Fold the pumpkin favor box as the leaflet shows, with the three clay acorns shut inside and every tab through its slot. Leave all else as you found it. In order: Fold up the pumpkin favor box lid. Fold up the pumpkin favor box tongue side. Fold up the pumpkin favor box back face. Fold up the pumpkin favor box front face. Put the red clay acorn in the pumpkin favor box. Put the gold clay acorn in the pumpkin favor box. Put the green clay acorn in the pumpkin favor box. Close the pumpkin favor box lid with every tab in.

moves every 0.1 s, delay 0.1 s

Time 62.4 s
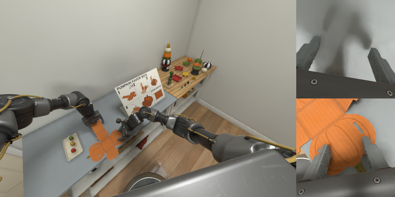C546 R444679322435574485477500597054e546624310 L398679344500600499577500563081e386572297

L498508503
L499503501501500501497
L500501500
L500501500500499500497
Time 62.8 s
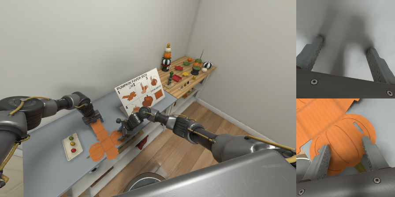C546 R444679323435574485477500597054e546624310 L397681346500600500578500563075e387574298

hold
L500501500500500500497
hold
L500501500500500500497
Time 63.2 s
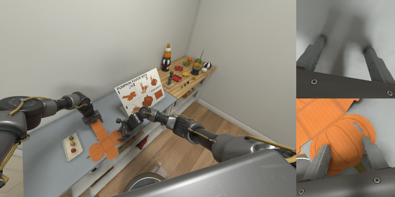C546 R444679322435574485477500597054e546624310 L397681346500600500577500563069e387574298

hold
L500501501500500500497
hold
L500501500500500500497
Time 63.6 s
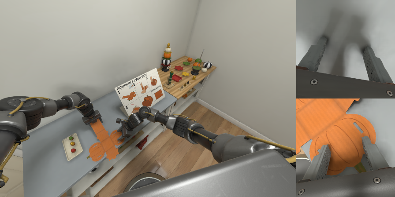C546 R444679322435574485477500597054e546624310 L397681346500600500577500563063e387574298

hold
L500501500500500500497
hold
L500501500500500500497
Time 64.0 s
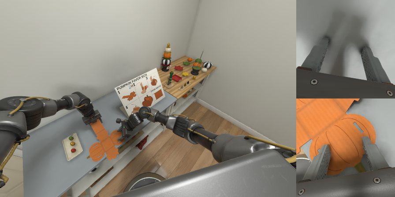C546 R444679322435574485477500597054e546624310 L397681346500600500577500563057e387574298

hold
L499501501500500500497
hold
L500501500
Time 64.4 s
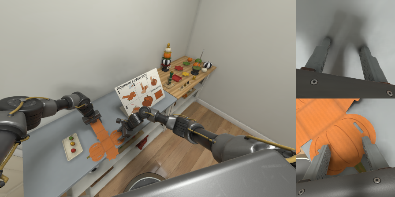C546 R444679322435574485477500597054e546624310 L397681346500600500577500563051e387574298

hold
hold
L500501500500500500530
hold
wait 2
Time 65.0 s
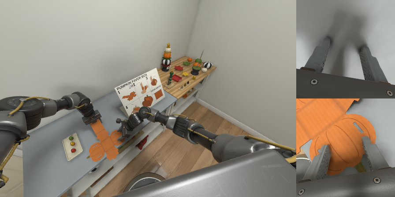C546 R444679322435574485477500597054e546624310 L397681346500600500577500563058e387574298

hold
hold
hold
hold
L500488501
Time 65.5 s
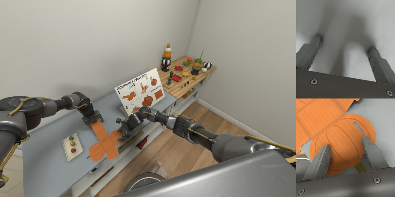C546 R444679322435574485477500597054e546624310 L397681346500600500577500563081e387574298

L500473501
L499458501e487466498
L501453498
L505458493
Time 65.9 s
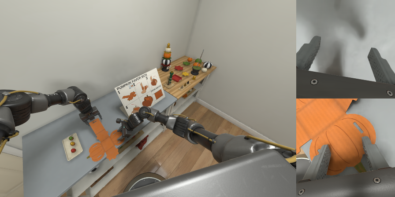C546 R444679322435574485477500597054e546624310 L397666346500600501577500563081e382562296

L510471488499500500497
L509491489
L506505493
L503508496500500499497
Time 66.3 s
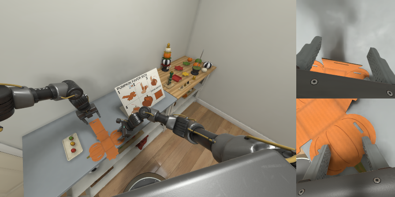C546 R444679322435574485477500597054e546624310 L401660341499600500577500563078e379557295

hold
hold
L500500500500500500497
hold
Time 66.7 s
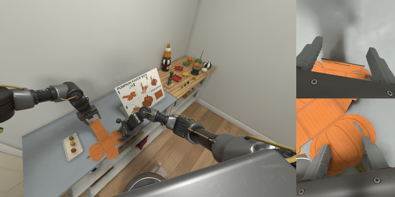C546 R444679322435574485477500597054e546624310 L401660341500600500577500563072e378558294

L500501501500500500497
hold
L500500500500500500497
hold
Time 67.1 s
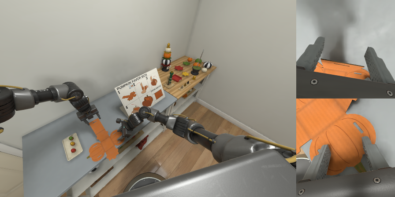C546 R444679322435574485477500597054e546624310 L401660341500600500577500563066e378558294

L500500500500500500497
hold
L500500500500500500497
hold
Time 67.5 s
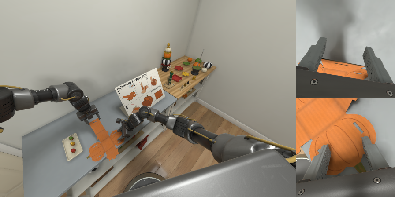C546 R444679322435574485477500597054e546624310 L401660341500600500577500563060e378558294

L499500501500500500497
hold
L500501500499500500497
hold
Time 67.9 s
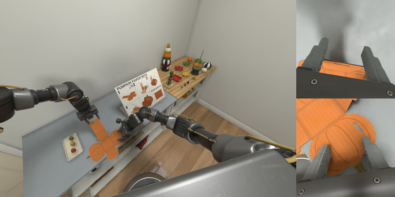C546 R444679322435574485477500597054e546624310 L401660341500600500577500563054e378558294

L500500500500500500497
L500500500
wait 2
L500500500500500500530
hold
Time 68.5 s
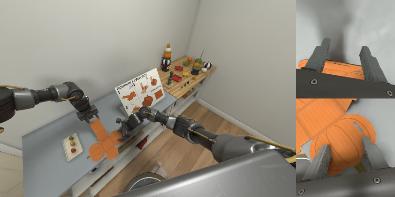C546 R444679322435574485477500597054e546624310 L401660341500600500577500563051e378558294

hold
hold
hold
hold
